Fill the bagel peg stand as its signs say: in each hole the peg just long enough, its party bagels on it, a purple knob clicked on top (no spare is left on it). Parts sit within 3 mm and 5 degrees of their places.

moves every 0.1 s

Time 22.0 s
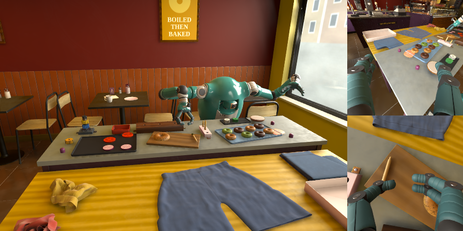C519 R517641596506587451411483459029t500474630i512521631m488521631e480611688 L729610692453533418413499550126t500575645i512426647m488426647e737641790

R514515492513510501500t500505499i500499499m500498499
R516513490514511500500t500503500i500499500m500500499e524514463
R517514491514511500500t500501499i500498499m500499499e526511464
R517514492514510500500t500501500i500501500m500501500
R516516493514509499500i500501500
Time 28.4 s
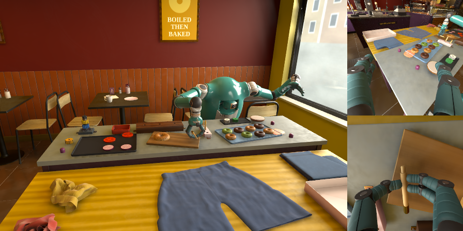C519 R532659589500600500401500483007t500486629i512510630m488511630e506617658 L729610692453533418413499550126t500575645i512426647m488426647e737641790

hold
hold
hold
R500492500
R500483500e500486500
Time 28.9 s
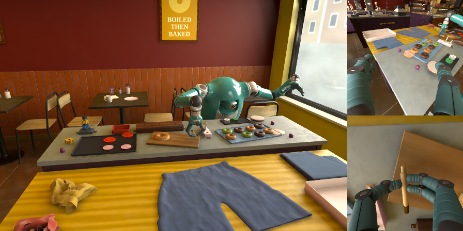C519 R532656589500600500401500483007t500486629i512510630m488511630e507617657 L729610692453533418413499550126t500575645i512426647m488426647e737641790

R500476500e501483500
R499473500499499500500e502488499
R496473500495496499500e495492504
R493476499490494498500
R490482498487492497500
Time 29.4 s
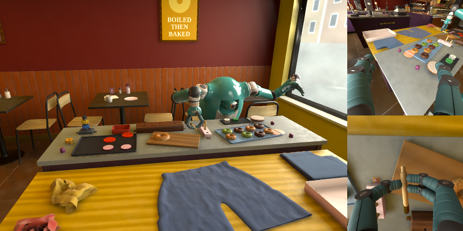C519 R530642588503599490403500477007t500486629i512510630m488511630e504610659 L729609692453533418413499550126t500575645i512426647m488426647e737641790

R489488497486490496500
R488492497485490496500
R488494497485490495500
R489496498486490494500
R488496497486490494500
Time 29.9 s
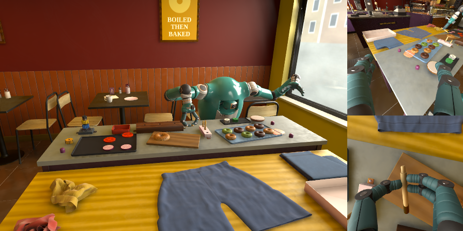C519 R524639586516592465409500459007t500486629i512510630m488511630e491609672 L729610692453533418413499550126t500575645i512426647m488426647e737641790

R488496497486490493500
R488496497486490492500
R487497498486491492500
R487496499486492492500
R487496501487493492500
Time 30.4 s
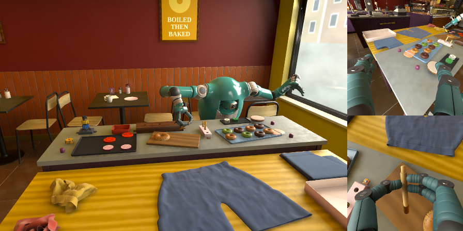C519 R518637585536577447417500444007t500486629i512510630m488511630e482605686 L729610692453533418413499550126t500575645i512426647m488426647e737641790

R487496503489494492500
R490497504490495493500e494486520
R493499504492497494500e494499515
R492500505494498495500e493511513
R490499506494499495500e491521513
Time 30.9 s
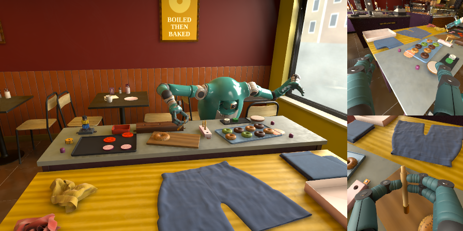C519 R512635587547563439421500439007t500486629i512510630m488511630e478602696 L729610692453533418413499550126t500575645i512426647m488426647e737642790

R489498507494499495500e491526512
R486497513492500493500e488538519
R479497522489503491500e488551530
R473496531488506491500e489550543
R471495538488510492500
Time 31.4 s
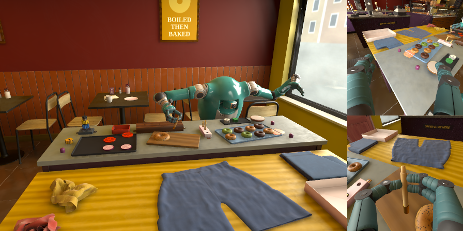C519 R501633598550544426417500444007t500486629i512510630m488511630e472623711 L729610692453533418413499550126t500575645i512426647m488426647e736641791

R472493542489513493500
R474491543491515495500
R475495544492516496500
R475496544492516496500
R474497544491515496500
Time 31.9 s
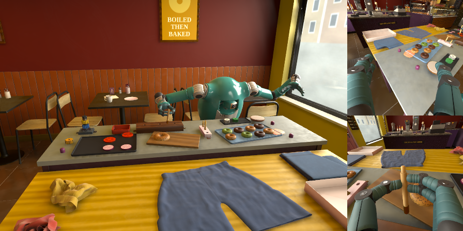C519 R486629622528526408404500471007t500486629i512510630m488511630e473639742 L729610692453533418413499550126t500575645i512426647m488426647e737641790

R474499543490514497500
R474503540489513498500e525527545
R475506534488510498500e528532534
R479508526489507498500
R486508516492504498500
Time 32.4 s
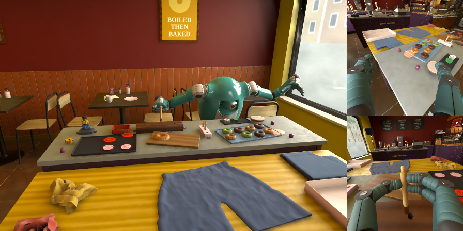C519 R474630640511508401401500489007t500486629i512510630m488511630e487654763 L729610692453533418413499550126t500575645i512426647m488426647e737641790

R493506507495501499500
R497503502498500500500
hold
hold
hold
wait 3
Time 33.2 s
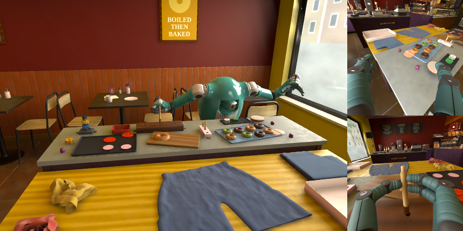C519 R472632641509503401400500491007t500486629i512510630m488511630e490659763 L729610692453533418413499550126t500575645i512426647m488426647e737641790

R499502500502500500500
R498504501504500500500
R497506502505500501500
R497508502505500501500
R498508501504500500500
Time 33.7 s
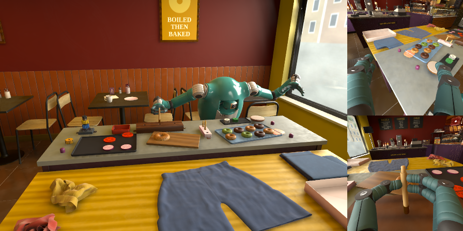C519 R471634642509509401400500491007t500486629i512510630m488511630e489656765 L729610692453533418413499550126t500575645i512426647m488426647e737641790

R499507500
hold
R500503500
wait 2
Rt500506497i500495498m500495498
R499504500
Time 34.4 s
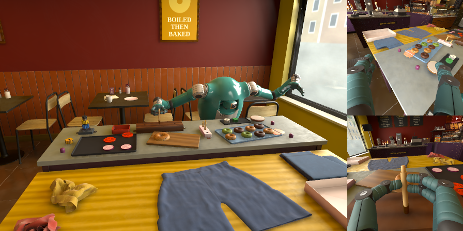C519 R470636642509511401400500491007t500486629i512510631m488510630e489656765 L729610692453533418413499550126t500575645i512426647m488426647e737641790

R499507500
R500508500
R500508499
R500507500t500506497i500494497m500495498
R499507500
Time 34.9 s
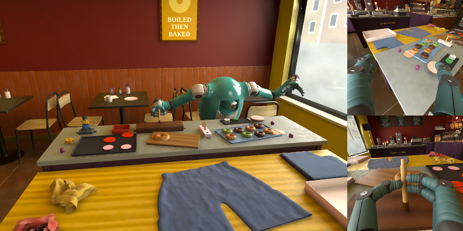C519 R470639642509512401400500491006t500487629i512510631m488510631e490657765 L729610692453533418413499550126t500575645i512426647m488426647e737641790

R500507500
R500507500
R500507500
R500506500
R500506500
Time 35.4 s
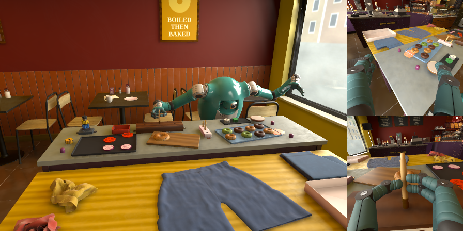C519 R471641642510512401400500490006t500487630i512509631m488510631e491659764 L729610692453533418413499550126t500575645i512426647m488426647e737641790

R499506500
hold
Rt500508496i500496498m500494497
Ri500497499m500493496
R500501501
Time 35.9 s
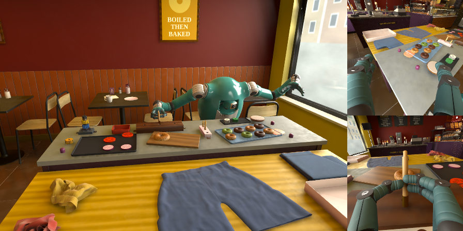C519 R470642642510512401400500490001t500489629i512504628m488511632e491660764 L729610692453533418413499550126t500575645i512426647m488426647e737641790

Rt500504498i500499500m500493497
Rt500501499i500501500m500497499
R500501500t500499500i500502501m500501500
Rt500497500i500504501m500502500
Rt500490501i500512501m500510500
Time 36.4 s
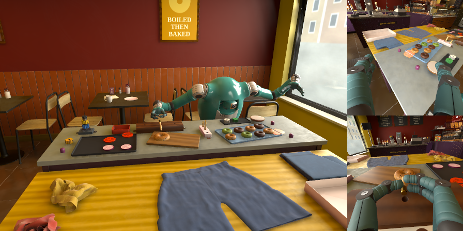C519 R470643642510512401400500490003t500488629i512505628m488511631e491660765 L729610692453533418413499550126t500575645i512426647m488426647e737641790

Ri500514502
Rm500507499
Ri500506501
hold
hold
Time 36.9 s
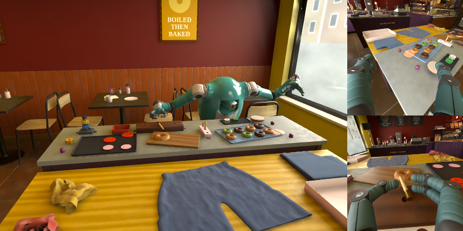C519 R470643642510512401400500490023t500479630i512519630m488520631e491660764 L729610692453533418413499550126t500575645i512426647m488426647e737641790

Ri500501500
hold
R500499500
R500493500
R499486500499500500500
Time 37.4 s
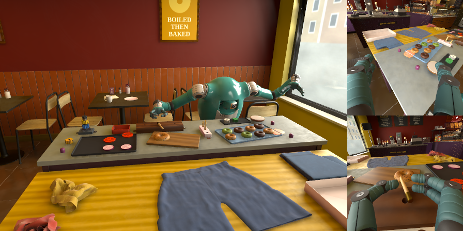C519 R470641642510512401400500490024t500479630i512520630m488520631e491659765 L729610692453533418413499550126t500575645i512426647m488426647e737641790

R499479499498500500500
R499474498498500500500
R495474496498500500500
R491478495498500500500
R489485493498500500500
